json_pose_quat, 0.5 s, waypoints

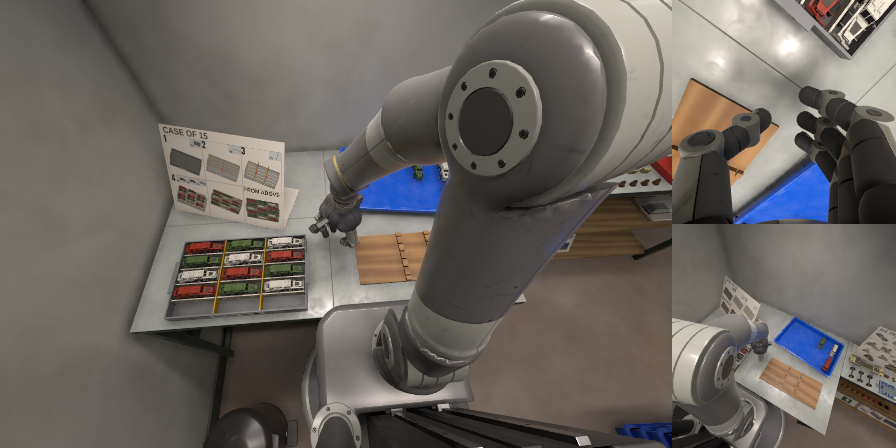R 398 111 104, 6 5 -100, 84 54 8, 28, tips 0 -27 175, 30 24 178, 0 25 178, -30 25 178. Base. Head -5 57. Camera 9 151 770, 54 -4 -84, -8 -100 0
{"arm": {"position": [0.398, 0.111, 0.104], "rotation": [0.016, 0.478, 0.877, 0.039], "gripper": 0.028, "thumb": [0.000, -0.027, 0.175], "index": [0.030, 0.024, 0.178], "middle": [0.000, 0.025, 0.178], "ring": [-0.030, 0.025, 0.178]}, "base": [0.000, 0.000, 0.000], "head": [-0.081, 1.001]}

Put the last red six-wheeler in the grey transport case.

{"arm": {"position": [0.474, -0.075, 0.105], "rotation": [0.005, 0.293, 0.956, 0.020], "gripper": 0.029, "thumb": [0.000, -0.026, 0.175]}}
